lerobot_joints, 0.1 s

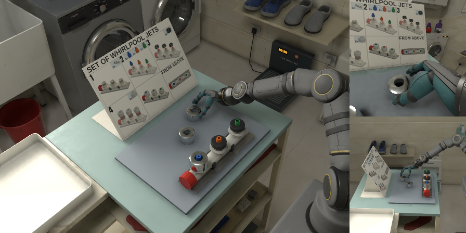R joints 53 56 43 89 9 1 1, 648 -118 893, 38 55 -75, 82 -57 0, 67, tips 13 1 105, 18 79 107, 4 81 105. Torso joints 540. Base. Camera -15 642 1849, 51 -49 -70, -73 -68 -6
{"j1.pos": 52.8, "j2.pos": 55.8, "j3.pos": 43.5, "j4.pos": 88.6, "j5.pos": 9.3, "j6.pos": 1.3, "j7.pos": 1.1, "grip.pos": 83, "thumb_x.pos": 12.7, "thumb_y.pos": 0.6, "thumb_z.pos": 104.7, "index_x.pos": 17.5, "index_y.pos": 79.3, "index_z.pos": 107.0, "middle_x.pos": 3.8, "middle_y.pos": 80.7, "middle_z.pos": 105.4, "t1.pos": 540.1, "forward.pos": 0.0, "left.pos": 0.0, "turn_left.pos": 0.0}

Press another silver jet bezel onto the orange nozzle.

{"j1.pos": 50.1, "j2.pos": 58.2, "j3.pos": 42.3, "j4.pos": 87.2, "j5.pos": 9.3, "j6.pos": -0.6, "j7.pos": 1.1, "grip.pos": 77, "thumb_x.pos": 12.8, "thumb_y.pos": 4.6, "thumb_z.pos": 104.7, "index_x.pos": 17.6, "index_y.pos": 85.0, "index_z.pos": 105.2, "middle_x.pos": 3.8, "middle_y.pos": 75.8, "middle_z.pos": 105.4, "t1.pos": 540.1, "forward.pos": 0.0, "left.pos": 0.0, "turn_left.pos": 0.0}
